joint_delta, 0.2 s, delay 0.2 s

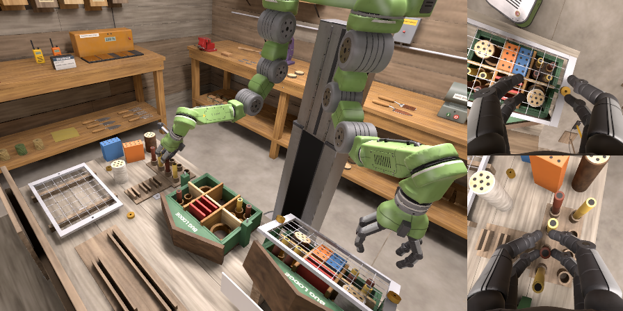R joints -7 -4 35 67 121 103 -55, 552 -257 909, 25 -43 -87, -87 -49 0, 9, tips 18 -11 147, 18 13 147, -18 16 147, -18 -16 147. L joints 59 -16 75 60 75 -165 -41, 289 541 1061, 0 0 -100, -54 84 0, 70, tips 19 43 147, 18 -43 147, -18 -43 147, -18 43 147. Torso joints 834. Base. Camera 823 662 1581, -46 -67 -57, -85 52 7

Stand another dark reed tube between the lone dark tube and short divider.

R500500500500500500500491t500507499i500492499m500495498r500503499 Lt500500500i500500500m500500500r500500500 B500500500
